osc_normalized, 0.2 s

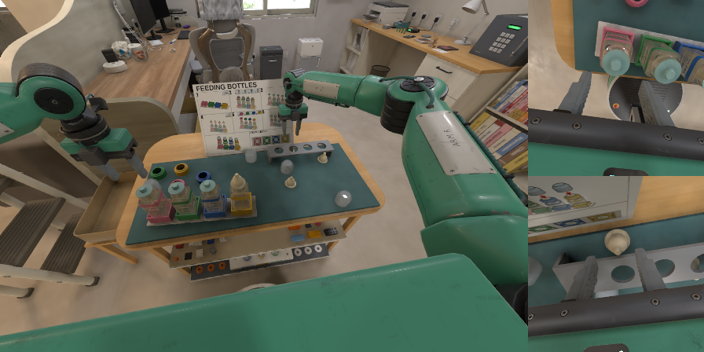R 751 -228 807, -12 0 -99, 1 -100 0, 48. L 476 285 937, 0 0 -100, -5 -100 0, 60. Base. Camera 132 -11 1279, 64 -10 -76, -15 -99 0

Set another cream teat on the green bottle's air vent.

[0.003, 0.002, 0.000, 0.000, 0.000, 0.000, 0.13, 0.000, 0.000, 0.000, 0.000, 0.000, 0.000, -0.09, 0.000, 0.000, 0.000]
